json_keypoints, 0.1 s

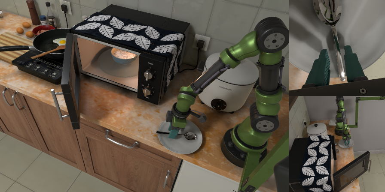R 280 94 31, 9 4 -100, -43 90 0, 28. Camera 149 651 768, 32 -65 -69, -87 -49 6
{"arm": {"points": [269.8, 88.4, 150.8, 290.8, 71.8, 31.3, 269.7, 115.5, 31.4]}}

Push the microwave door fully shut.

{"arm": {"points": [271.2, 90.9, 168.2, 293.5, 73.4, 49.1, 271.7, 116.7, 48.6]}}
